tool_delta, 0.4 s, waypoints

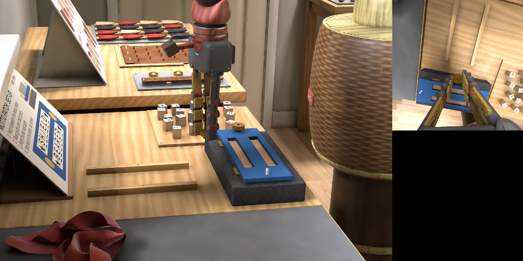R 29 455 1197, 0 100 0, -42 -1 91, 24. Camera 555, 1 36 93, 100 -1 0

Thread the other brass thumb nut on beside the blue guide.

R459411500500500476494
